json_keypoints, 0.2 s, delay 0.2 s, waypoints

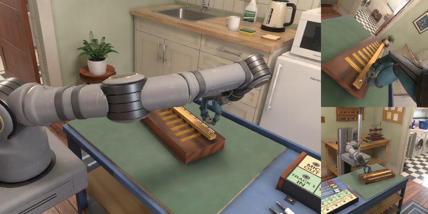R 526 -205 119, 1 0 -100, 22 98 1, 19, tips 13 22 104, 21 52 106, 5 55 105. Base. Camera -71 -576 540, 63 60 -49, 71 -70 5
{"arm": {"points": [524.6, -205.9, 239.1, 521.4, -224.5, 119.0, 529.9, -186.3, 119.3], "thumb": [12.8, 21.6, 104.4], "index": [20.6, 52.1, 105.5], "middle": [5.3, 54.6, 105.1]}, "base": [0.0, 0.0, 0.000]}

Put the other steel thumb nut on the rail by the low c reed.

{"arm": {"points": [519.0, -217.0, 229.6, 517.0, -229.5, 109.6, 521.0, -204.5, 109.6], "thumb": [14.1, 32.6, 101.5], "index": [19.2, 45.5, 103.4], "middle": [5.1, 50.7, 103.2]}, "base": [0.0, -0.1, 0.000]}
